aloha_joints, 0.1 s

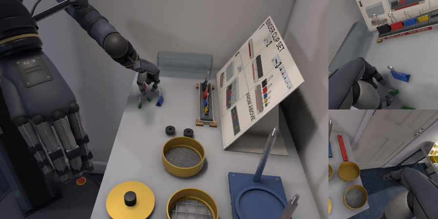R joints 77 13 -85 105 -139 95 -92, 507 43 1128, 0 0 -100, 100 0 0, 96, tips 15 -12 123, 21 106 124, 4 106 125, -13 107 122, -28 104 102. L joints -50 12 15 119 -19 -69 92, 146 445 841, 0 0 -100, -8 -100 0, 10, tips 15 -29 124, 15 -64 125, 7 -44 74, -10 -41 66, -21 -39 60. Torso joints 870. Base. Camera 824 -30 1436, -60 49 -64, 61 79 3
[-0.873, 0.213, 0.261, 2.084, -0.329, -1.201, 1.607, 0.10, 0.015, -0.029, 0.124, 0.015, -0.064, 0.125, 0.007, -0.044, 0.074, -0.010, -0.041, 0.066, -0.021, -0.039, 0.060, 1.344, 0.233, -1.483, 1.839, -2.422, 1.653, -1.612, 1.00, 0.015, -0.012, 0.123, 0.021, 0.106, 0.124, 0.004, 0.106, 0.125, -0.013, 0.107, 0.122, -0.028, 0.104, 0.102, 0.870, 0.000, 0.000, 0.000]

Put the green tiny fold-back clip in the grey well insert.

[-0.843, 0.208, 0.252, 2.045, -0.342, -1.192, 1.611, 0.10, 0.015, -0.030, 0.124, 0.015, -0.065, 0.125, 0.007, -0.044, 0.074, -0.010, -0.041, 0.066, -0.021, -0.039, 0.060, 1.344, 0.233, -1.483, 1.839, -2.422, 1.653, -1.612, 1.00, 0.015, -0.012, 0.123, 0.021, 0.106, 0.124, 0.004, 0.106, 0.125, -0.013, 0.107, 0.122, -0.028, 0.104, 0.102, 0.870, 0.000, 0.000, 0.000]
